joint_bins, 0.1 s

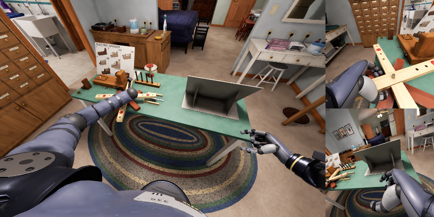R joints 56 98 -91 129 -136 -1 -86, 410 -261 209, 14 81 -57, 98 -17 0, 42, tips 15 8 124, 15 86 125, 6 44 74, -10 40 67, -21 39 60. L joints 42 44 -53 78 12 -91 146, 606 464 62, 49 16 -86, 31 -95 0, 49, tips 15 -14 124, 23 -78 126, 6 -78 125, -10 -41 61, -21 -39 56. Torso joints 749. Base. Head 16 50. Camera 124 21 656, 62 18 -77, 28 -96 0

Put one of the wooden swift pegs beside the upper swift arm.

127 128 129 128 128 128 128 112 128 128 128 128 128 128 128 128 128 128 128 128 128 128 128 131 131 126 133 132 124 128 129 128 128 128 128 128 128 128 128 128 128 128 128 128 128 129 128 128 128 128 128 128
